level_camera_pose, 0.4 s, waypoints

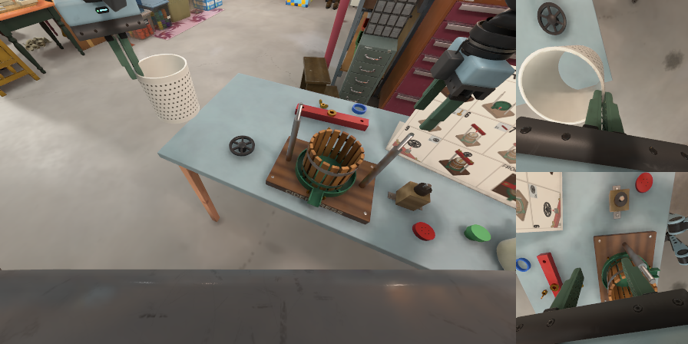R 361 251 320, 0 100 0, -29 0 -96, 60. L -269 203 401, -1 100 -1, -81 -1 -59, 4. Base. Head 0 56. Camera 1248, 0 83 56, 100 0 0
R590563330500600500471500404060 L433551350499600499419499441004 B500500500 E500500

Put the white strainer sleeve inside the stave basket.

R591563330500600500471500404060 L433551350499600499419499441000 B509472468 E499500
